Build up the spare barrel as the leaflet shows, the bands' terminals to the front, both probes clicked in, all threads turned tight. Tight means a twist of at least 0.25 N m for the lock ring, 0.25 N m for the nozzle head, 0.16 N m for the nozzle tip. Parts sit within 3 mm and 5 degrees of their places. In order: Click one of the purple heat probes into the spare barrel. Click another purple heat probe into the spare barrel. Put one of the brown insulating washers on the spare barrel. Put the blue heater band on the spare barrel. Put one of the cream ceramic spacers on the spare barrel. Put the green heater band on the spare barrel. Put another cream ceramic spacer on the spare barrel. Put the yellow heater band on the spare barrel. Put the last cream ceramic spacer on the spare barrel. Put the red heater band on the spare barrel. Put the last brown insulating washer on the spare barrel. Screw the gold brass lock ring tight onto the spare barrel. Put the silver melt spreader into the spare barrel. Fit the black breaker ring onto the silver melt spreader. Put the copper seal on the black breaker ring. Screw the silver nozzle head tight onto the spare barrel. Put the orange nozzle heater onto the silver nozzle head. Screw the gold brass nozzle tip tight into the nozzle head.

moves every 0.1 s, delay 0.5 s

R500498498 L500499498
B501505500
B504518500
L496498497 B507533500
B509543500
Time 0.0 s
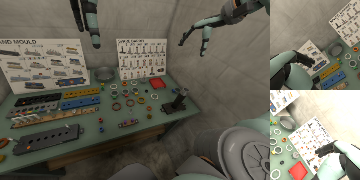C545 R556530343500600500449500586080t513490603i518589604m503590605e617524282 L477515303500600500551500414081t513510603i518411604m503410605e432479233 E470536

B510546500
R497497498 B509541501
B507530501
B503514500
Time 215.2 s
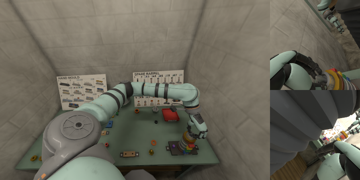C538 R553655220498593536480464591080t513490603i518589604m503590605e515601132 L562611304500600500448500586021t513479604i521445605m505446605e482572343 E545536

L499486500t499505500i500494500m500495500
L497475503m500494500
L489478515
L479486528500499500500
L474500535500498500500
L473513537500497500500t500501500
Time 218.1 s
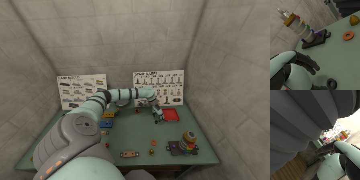C538 R553655220498593536480464591080t513490603i518589604m503590605e516601132 L530643348500600500428500569036t512485604i520437605m505437605e450584341 E545536

L501516500
L500519500
L500519499
L500515499
L500510499
L499504499
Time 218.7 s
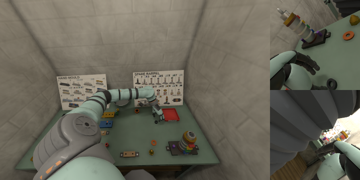C538 R553655220498593536480464591080t513490603i518589604m503590605e516601132 L531644348500600500428500569036t512485604i520437605m505437605e450584341 E545536

hold
hold
Lt500497500i500503500m500503500
Lt500495500i500505500m500505500
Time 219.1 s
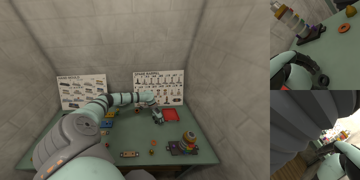C538 R553655220498593536480464591080t513490603i518589604m503590605e516601132 L531653348500600500428500569036t512485604i520437605m505437605e452589339 E545536

Li500505500m500505500
Lt500495500i500505500m500505500
Lt500496500i500505500m500505500
Lt500496500i500505500m500505500
Lt500496500i500505500m500505500
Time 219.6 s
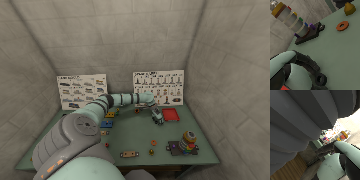C538 R553655220498593536480464591080t513490603i518589604m503590605e516601132 L531654348499600500428500569033t512484604i520438605m505438605e453590339 E545536

Lt500501500i500501500m500505500
Lt500498499i500502499m500501499
Lt501493499i500503499m500502499
Lt501489498i499504499
